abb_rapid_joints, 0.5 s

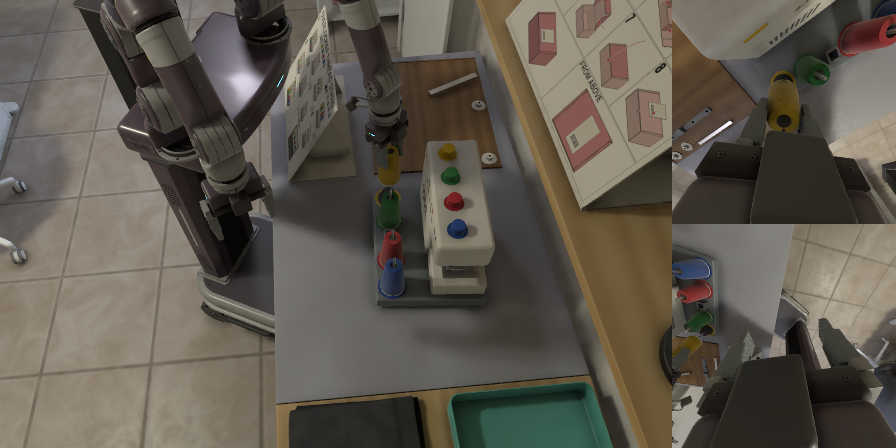R joints 33 -12 30 121 0 41 7, 275 -328 377, 0 0 -100, -64 -76 0, 94. L joints -20 28 36 93 -1 15 1, 436 50 210, 13 -4 -99, -35 -94 0, 44. Torso joints 824. Base. Camera 696 -778 1226, -25 49 -83, 92 39 -5
T_ROB_R: MoveAbsJ [33.2,-11.8,30.1,120.5,0.4,41.0,6.6], vmax, fine, tool0;
T_ROB_R: g_MoveTo 94.0;
T_ROB_L: MoveAbsJ [-20.4,27.5,36.1,93.3,-0.9,15.2,0.7], vmax, fine, tool0;
T_ROB_L: g_MoveTo 44.5;
Set_torso [823.7];
Set_base [0.0,0.0,0.0];

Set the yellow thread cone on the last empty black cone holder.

T_ROB_R: MoveAbsJ [33.3,-11.9,30.2,120.6,0.4,41.0,6.6], vmax, fine, tool0;
T_ROB_L: MoveAbsJ [-20.6,38.9,39.3,86.4,-2.0,7.2,1.9], vmax, fine, tool0;
T_ROB_L: g_MoveTo 39.6;
